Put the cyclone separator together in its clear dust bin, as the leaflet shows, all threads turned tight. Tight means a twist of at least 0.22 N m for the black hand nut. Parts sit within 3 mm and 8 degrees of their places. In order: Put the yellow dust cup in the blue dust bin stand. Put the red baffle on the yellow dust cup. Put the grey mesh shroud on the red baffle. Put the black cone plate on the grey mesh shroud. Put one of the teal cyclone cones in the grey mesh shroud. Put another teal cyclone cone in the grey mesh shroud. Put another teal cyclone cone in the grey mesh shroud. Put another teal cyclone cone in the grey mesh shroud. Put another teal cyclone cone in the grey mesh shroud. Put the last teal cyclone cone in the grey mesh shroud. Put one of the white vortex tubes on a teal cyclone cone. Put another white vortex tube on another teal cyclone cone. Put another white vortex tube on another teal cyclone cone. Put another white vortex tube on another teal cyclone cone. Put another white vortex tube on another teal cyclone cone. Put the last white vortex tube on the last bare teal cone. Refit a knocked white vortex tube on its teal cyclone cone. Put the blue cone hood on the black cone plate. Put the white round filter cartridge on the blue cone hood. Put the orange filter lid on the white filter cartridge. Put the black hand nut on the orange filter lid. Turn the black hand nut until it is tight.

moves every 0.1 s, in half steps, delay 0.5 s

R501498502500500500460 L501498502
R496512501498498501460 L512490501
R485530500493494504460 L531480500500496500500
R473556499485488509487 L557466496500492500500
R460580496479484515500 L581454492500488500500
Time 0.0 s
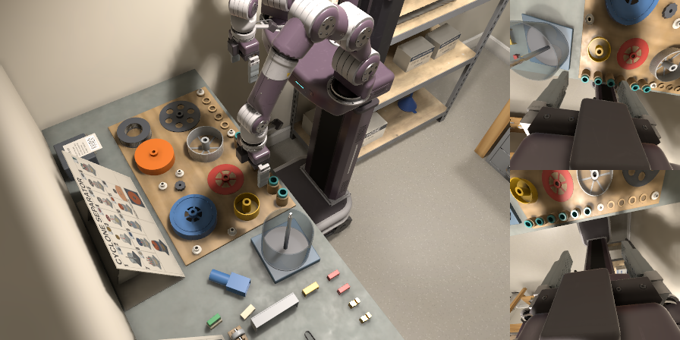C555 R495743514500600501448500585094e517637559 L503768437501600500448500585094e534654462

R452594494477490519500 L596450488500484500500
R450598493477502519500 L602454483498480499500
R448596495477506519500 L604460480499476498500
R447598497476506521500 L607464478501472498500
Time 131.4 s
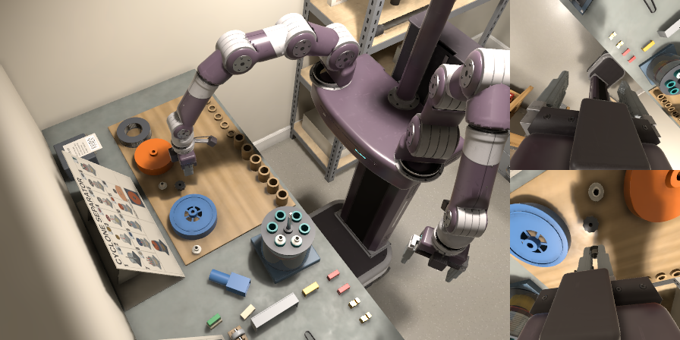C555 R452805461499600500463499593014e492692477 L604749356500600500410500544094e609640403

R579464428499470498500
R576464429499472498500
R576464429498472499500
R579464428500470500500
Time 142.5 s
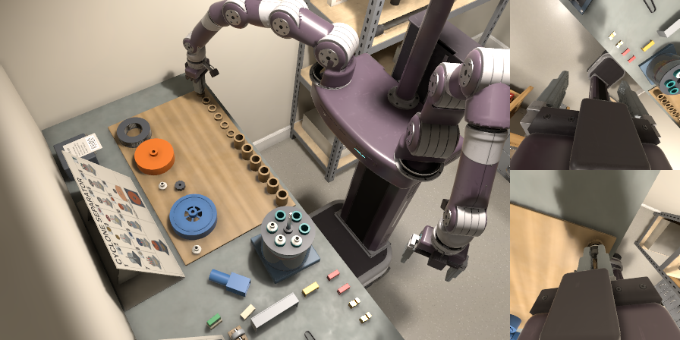C555 R453818568500600500549500587014e493708544 L604749357500600500410500544094e608640403

R558476405499480498500
R556474403498478499500
R557474401498474499500
R556474403499472498500
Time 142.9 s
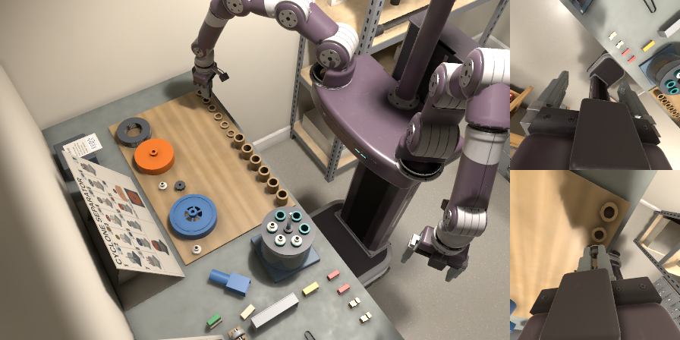C555 R462810551499600501542500591014e495692536 L604749357500600500410500544094e608640403

R556476403499470498500
R556476403498468499500
R556476405498464499500
R555476407498462499500
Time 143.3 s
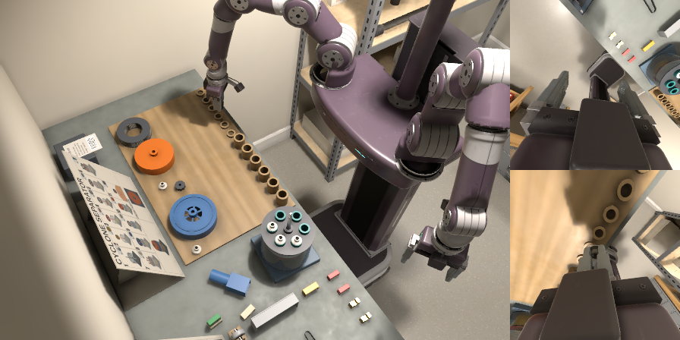C555 R474805531499600501527499596014e497681524 L604749357500600500410500544094e608640403

R552476410499462498500
R549476416501462498500
R546478419501460498500
R545478421500460500500
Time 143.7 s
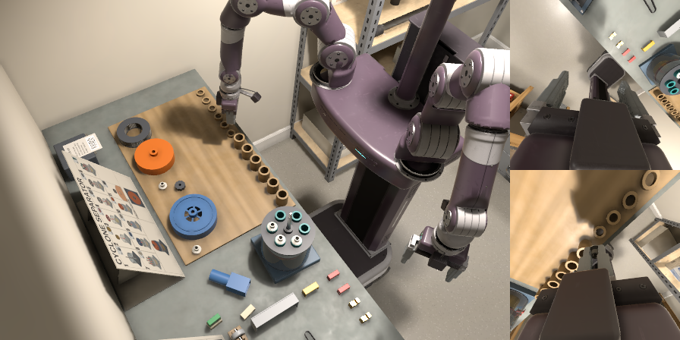C555 R486800511499600501506500600014e500673509 L604749356500600500410500544094e608640403

R542478424500462500500
R542478426500462500500
R540478426500460500500
R540478426500460500500e564486459 Le498500499
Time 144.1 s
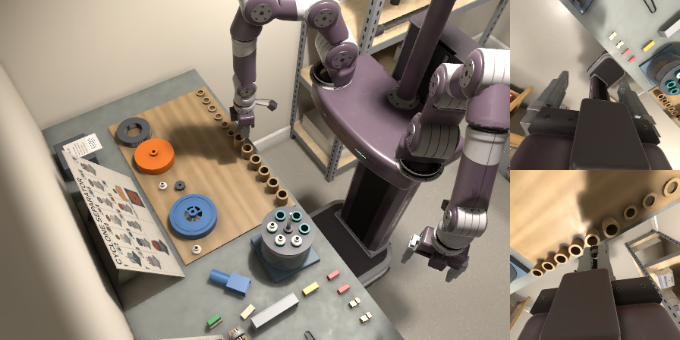C555 R497795492500600500479500598014e506668494 L604749356500600500410500544094e608640403

R541478422500460500500e568488462
R545478423500460500500
R548478419501460498500
R549478416499462498500
